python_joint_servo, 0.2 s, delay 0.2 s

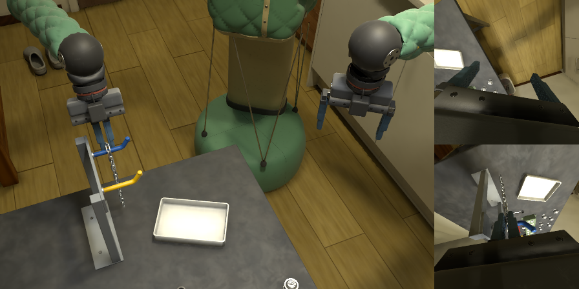R joints 96 42 -85 91 -92 75 -162, 924 -173 219, 34 25 -91, -54 84 3, 7. L joints 114 51 -101 95 106 -97 44, 802 327 285, 0 0 -100, 0 100 0, 110. Torso joints 534. Camera 1521 227 996, -64 -16 -75, -25 97 0
right.servo_j([1.678, 0.734, -1.477, 1.592, -1.598, 1.303, -2.829])
right.gripper.move(0.007)
left.servo_j([1.998, 0.895, -1.755, 1.664, 1.843, -1.692, 0.762])
left.gripper.move(0.110)
torso.move(0.534)

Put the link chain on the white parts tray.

right.servo_j([1.730, 0.737, -1.470, 1.598, -1.560, 1.344, -2.822])
right.gripper.move(0.000)
left.servo_j([1.999, 0.895, -1.754, 1.664, 1.843, -1.693, 0.762])
